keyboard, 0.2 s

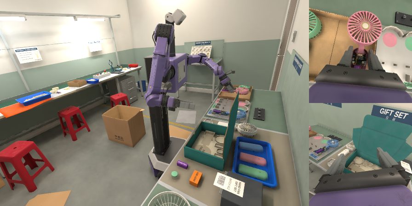R 157 355 706, 96 21 -18, -9 -34 -94, 94. L 631 504 1219, 51 79 -34, -56 0 -83, 45. Base. Camera 574, -4 41 91, 99 11 0

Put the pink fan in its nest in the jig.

L> a16 r10 s34 x10
